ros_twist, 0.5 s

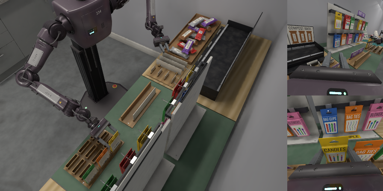R 643 -355 111, 89 17 -42, 19 -98 0, 76. L 434 325 179, 87 -50 -6, -50 -87 0, 26. Base. Camera 1084 -567 1153, -41 42 -81, 72 69 0

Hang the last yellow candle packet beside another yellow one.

right_twist: {linear: {x: 0.015, y: 0.202, z: 0.130}, angular: {x: 0.00, y: 0.00, z: 0.00}}
right_gripper: {position: 0.073}
left_twist: {linear: {x: 0.000, y: 0.000, z: 0.000}, angular: {x: 0.00, y: 0.00, z: 0.00}}
left_gripper: {position: 0.026}
cmd_vel: {linear: {x: 0.000, y: 0.000}, angular: {z: 0.000}}
